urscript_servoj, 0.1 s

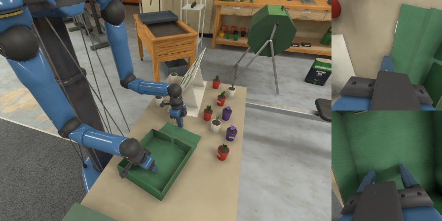R joints -5 3 99 20 -98 -80, 451 -104 819, 1 34 -94, 100 -3 0, 70. L joints -1 -3 107 0 -93 0, 452 208 818, 18 0 -98, -2 -100 0, 0. Torso joints 692. Base. Camera 791 -466 1573, -41 64 -65, 85 52 -3
servoj([-0.0929, 0.0465, 1.7235, 0.3494, -1.7189, -1.3903]) # right
rq_move(66) # right
servoj([-0.0244, -0.0555, 1.8655, -0.0028, -1.6308, 0.0023]) # left
rq_move(255) # left
set_torso([0.692])
set_base([0.000, 0.000, 0.0000])

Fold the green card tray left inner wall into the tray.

servoj([-0.0907, 0.0448, 1.6931, 0.3503, -1.6890, -1.4030]) # right
servoj([-0.0547, -0.0343, 1.9447, -0.0014, -1.7330, 0.0314]) # left
rq_move(254) # left
set_base([0.000, 0.000, -0.0002])
